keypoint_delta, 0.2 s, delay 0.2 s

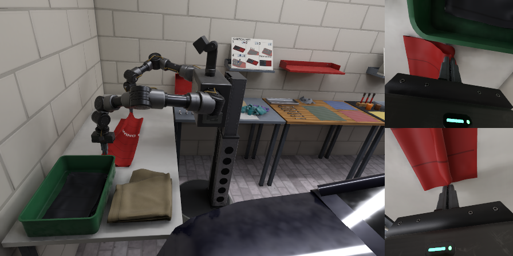R -431 747 1649, 0 100 0, -100 0 -5, 2. L -433 737 1050, 0 100 0, -100 0 -5, 2. Base. Camera 1626, 3 46 89, 100 -7 0

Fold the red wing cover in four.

R481527499496500500505500501 L475533499504501500495501499
